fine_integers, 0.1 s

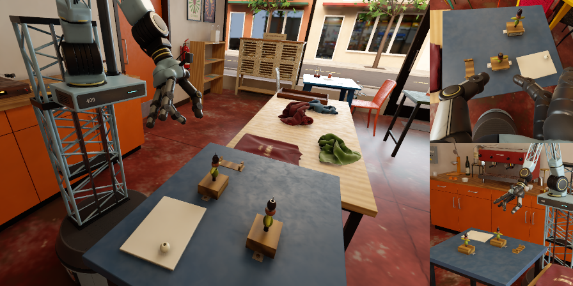R 669 -10 233, 60 -4 -80, -2 -100 3, 50, tips 0 -38 176, 30 123 159, 0 35 178, -30 125 157. Camera 1098 -504 472, -49 74 -46, 82 57 6
66949,-984,23253,29481,-153,9818,4956,0,-3766,17627,3034,12291,15866,0,3520,17796,-3034,12474,15698

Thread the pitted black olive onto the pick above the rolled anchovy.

done
